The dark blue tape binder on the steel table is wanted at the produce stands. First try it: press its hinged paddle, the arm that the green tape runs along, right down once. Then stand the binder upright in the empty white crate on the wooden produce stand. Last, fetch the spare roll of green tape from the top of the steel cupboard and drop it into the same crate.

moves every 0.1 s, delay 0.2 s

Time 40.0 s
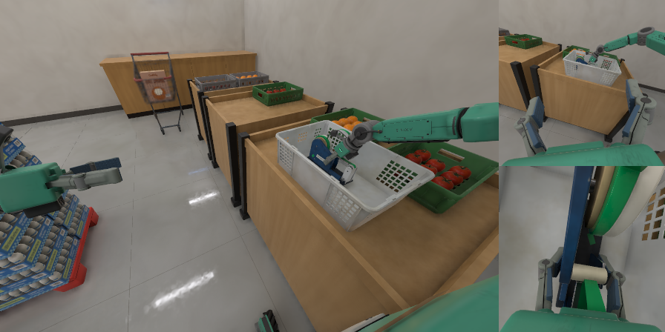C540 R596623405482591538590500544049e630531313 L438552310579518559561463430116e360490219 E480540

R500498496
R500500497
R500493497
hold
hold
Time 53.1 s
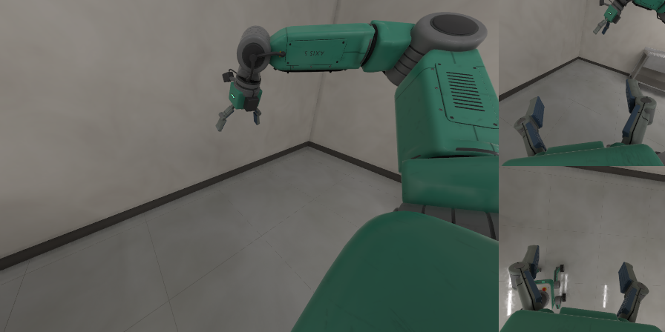C532 R492543381479591537587500550114e592496347 L411555278548517586584463461116e379493170 E455532

B516427455
B517426454
B517426453
B517425452
B516426453
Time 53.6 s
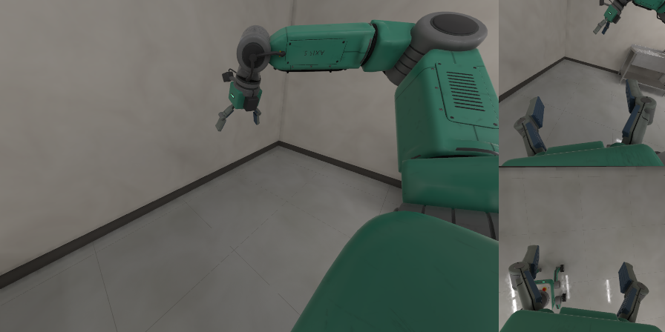C532 R491543380479591536587500550114e587496345 L410555278548517586584463461116e378493164 E455532

B517426453
B517427454
B516429455
B515431456
B515434458
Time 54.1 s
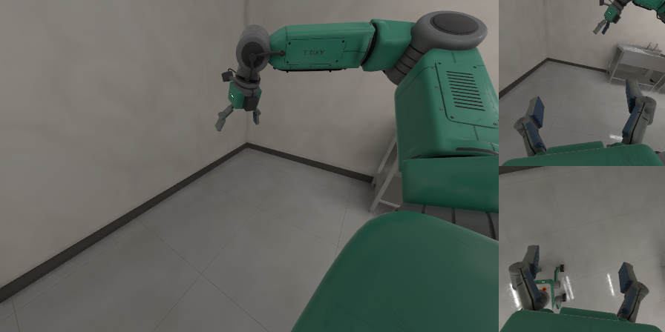C532 R491543380479591536587500550114e587496345 L410555277548517586584463461116e377493164 E455532

B515437460
B514440462
B513444465
B513449467
B512453470
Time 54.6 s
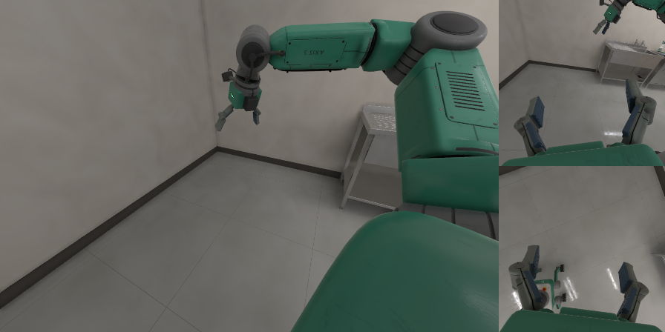C532 R491543380479591536587501550114e589495345 L410555277548518586584463461116e377493167 E455532

B511457473
B509462476
B508468480
B506474483
B505479486
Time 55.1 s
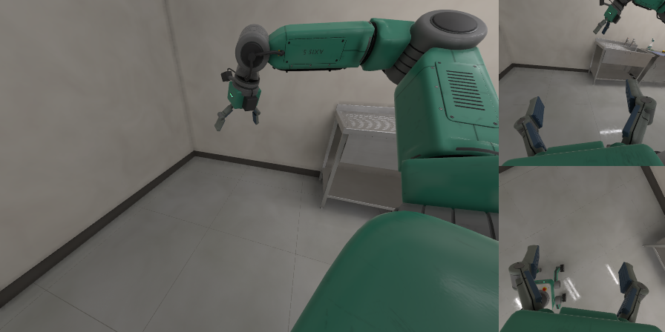C532 R491543380479591536587501550114e585495344 L410555277548518586584463461116e376493162 E455532

B504485490
B503491494
hold
B500496498
B501492496
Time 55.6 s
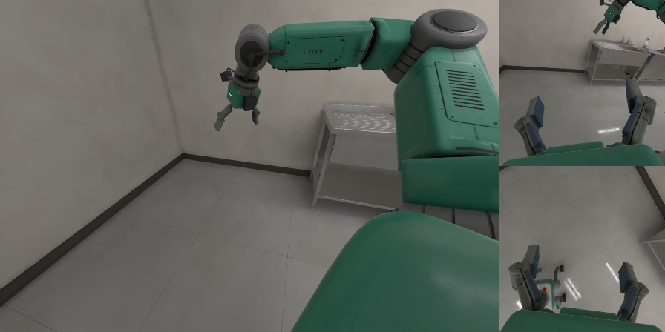C532 R490543379479591536587501550114e585495343 L409555277548518586584463461116e376493162 E455532

B501485492
B502479488
B502472484
B503467481
B503462478
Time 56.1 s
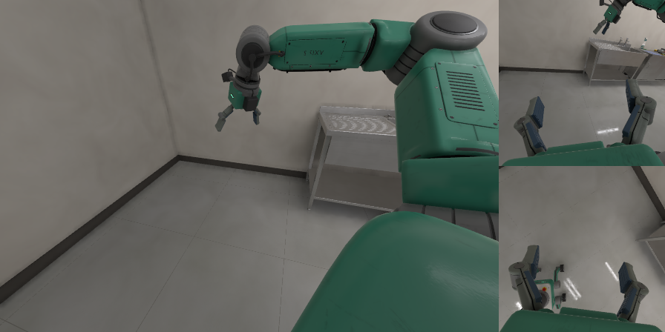C531 R491542381479591537587500550114e590496347 L411555278548517586584462461116e379493168 E455532

B503458475
B503453472
B504449469
B504444467
B504440464
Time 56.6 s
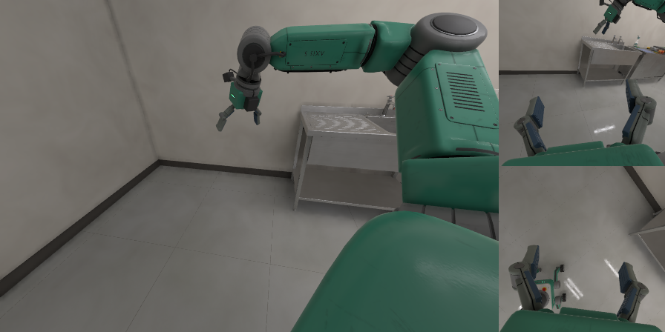C532 R492543381479591536587500550114e588496345 L411555278548517586584463461116e378493165 E455532

B504435462
B504432460
B504430459
B504428457
B504426456
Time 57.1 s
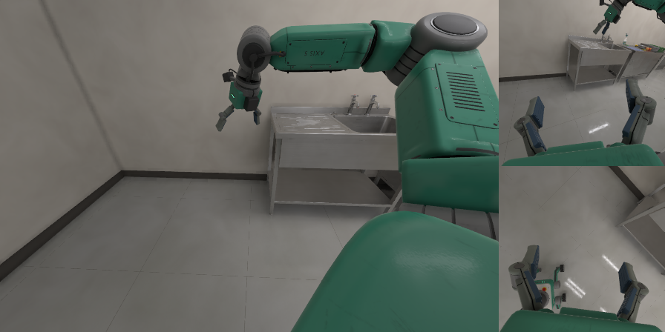C532 R492543381479591536587500550114e592496347 L411555278548517586584463461116e379493169 E455532

B504425456
B505425455
B505424455
B504423454
B504424455
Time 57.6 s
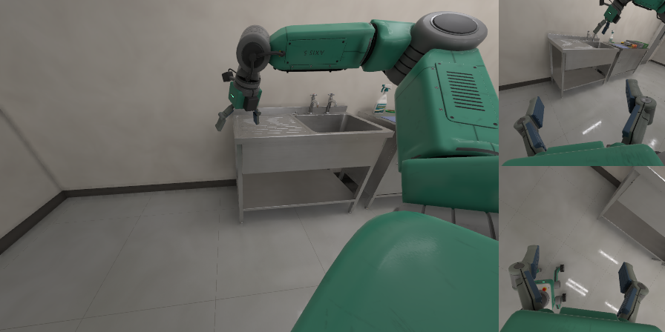C532 R491543380479591536587500550114e591496347 L410555277548517586584463461116e379493169 E455532

B504425456
B504427457
B504429458
B504431459
B504434461
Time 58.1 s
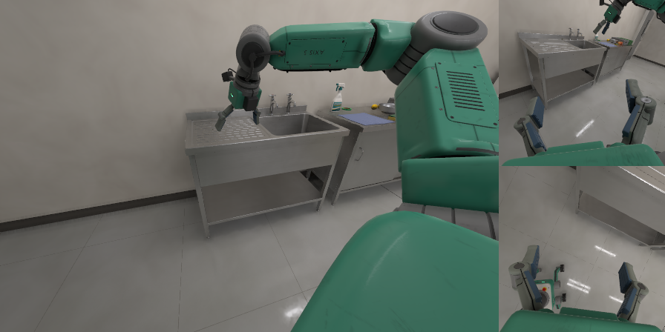C532 R491543380479591536587500550114e586495344 L410555277548518586584463461116e377493163 E455532

B504438463
B504441465
B504445467
B504450470
B503454473
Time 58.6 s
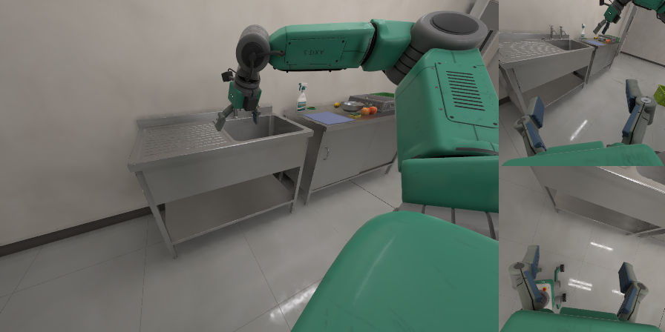C532 R491543380479591536587501550114e589495345 L410555277548518586584463461116e378493166 E455532

B503459476
B503465479
B502471482
B502476485
B502481489
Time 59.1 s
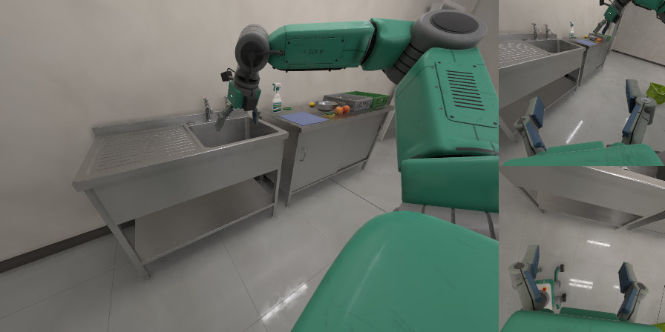C532 R490543380479591536587501550114e586495344 L410555277548518586584463461116e376493164 E455532

B501488493
B500494496
B500497499
B501494500
B501489501
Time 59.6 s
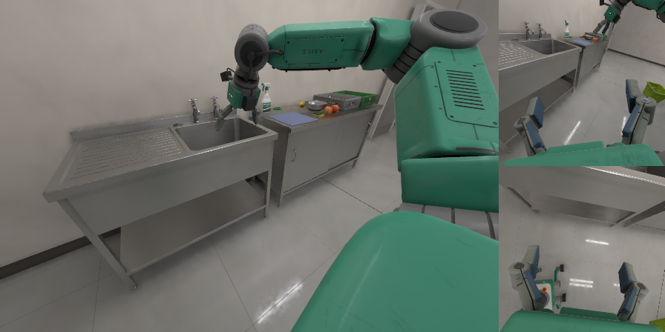C532 R490543379479591536587501550114e584495343 L409555277548518586584463461116e376493162 E455532

B501482501
B501475502
B502469502
B502465502
B503460502
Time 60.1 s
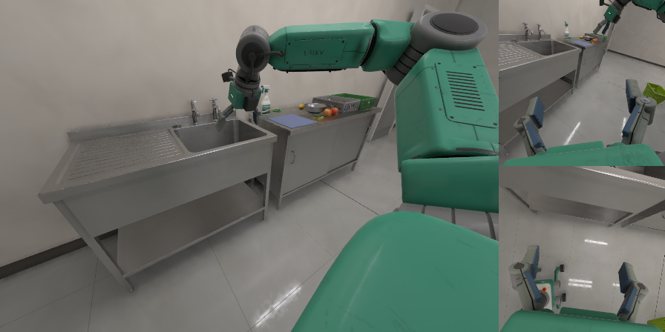C531 R491542381479591537587500550114e588496346 L410555278548517586584462461116e378493165 E455532

B503455503
B503450503
B503446503
B504442503
B504437503
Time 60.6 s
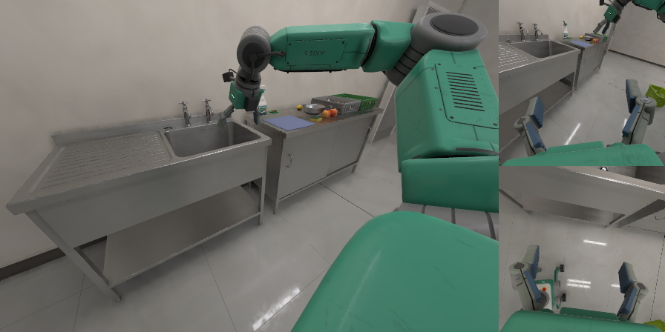C532 R492543381479591537587500550114e589496348 L411555278548517586584463461116e380493167 E455532

B504433503
B505431504
B505429504
B505427504
B505425504
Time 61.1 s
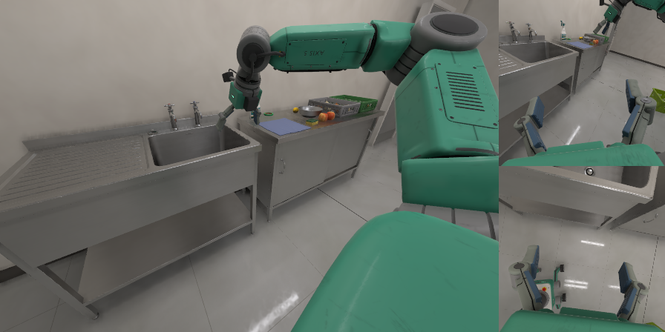C532 R492543381479591536587500550114e587496345 L411555278548517586584463461116e377493165 E455532

B505424504
B505424504
B505424504
B505424504
B505425504
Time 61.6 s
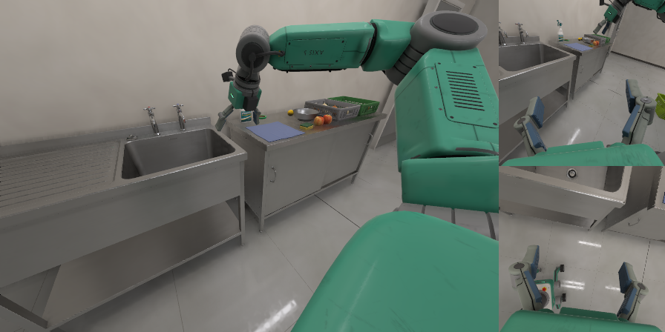C532 R491543380479591536587500550114e589495348 L410555277548517586584463461116e380493167 E455532

B505426504
B505428504
B504431504
B504434504
B504436503
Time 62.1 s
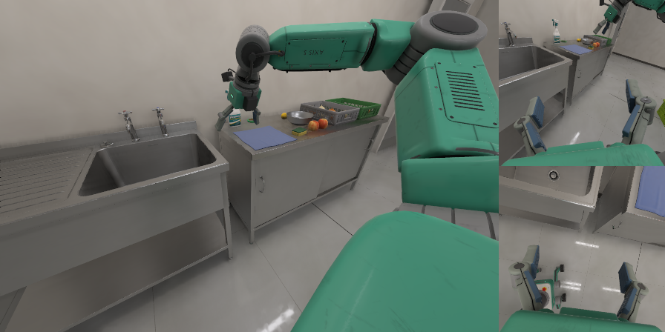C532 R491543380479591536587500550114e586495345 L410555277548517586584463461116e377493163 E455532

B504440503
B504445503
B504448503
B503453502
B502458502
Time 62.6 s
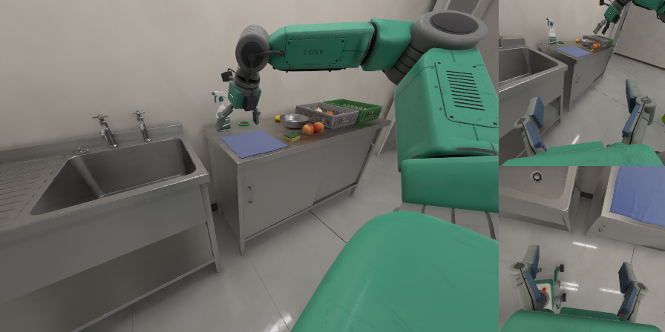C532 R491543380479591536587501550114e587495346 L410555277547518586584463461116e378493165 E455532

B502463502
B502469502
B502475501
B501481501
B501486501
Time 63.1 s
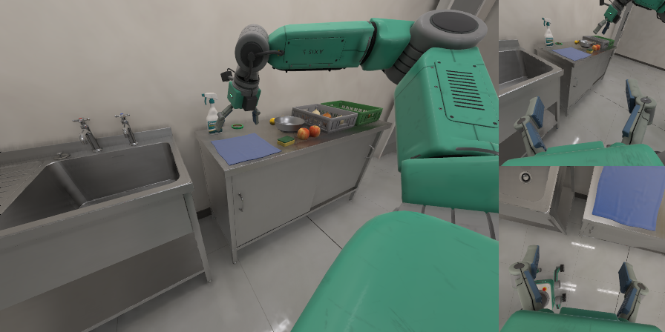C532 R490543380479591536587501550114e585495344 L410555277547518586584463461116e376493162 E455532

B500492501
hold
B498495504
B496489510
B493482517
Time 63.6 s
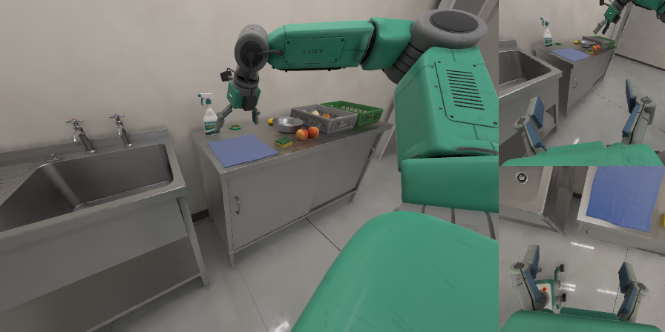C532 R490543380479591536587500550114e585495344 L409555277547518586584463461116e377493162 E455532

B491475522
B489469527
B487463533
B486458538
B484453543
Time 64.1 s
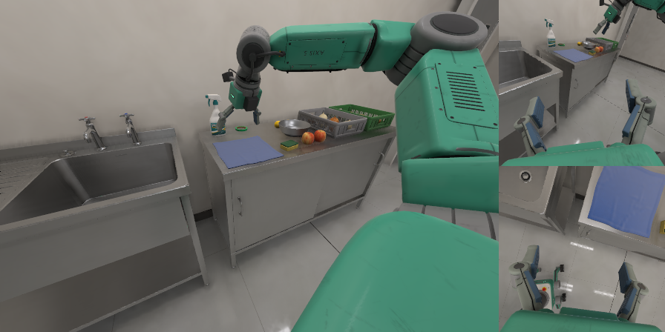C531 R492543381479591537587500550114e588496348 L411555278548517586584463461116e381493164 E455532

B483449547
B481444551
B480440554
B479436557
B479433560
